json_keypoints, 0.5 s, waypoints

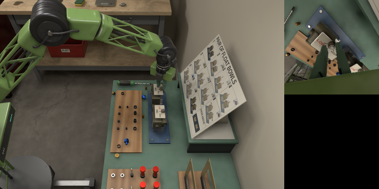R 999 42 1025, 1 0 -100, 75 -66 0, 21. Base. Camera 740 -722 1866, 14 65 -75, 98 -20 1
{"arm": {"points": [998.4, 41.6, 1144.5, 983.7, 55.0, 1024.5, 1014.3, 28.1, 1024.6]}, "base": [0.0, 0.0, 0.000]}

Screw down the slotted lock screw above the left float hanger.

{"arm": {"points": [998.4, 41.3, 1144.5, 978.7, 40.2, 1024.4, 1019.3, 43.0, 1024.6]}, "base": [0.1, 0.0, 0.000]}
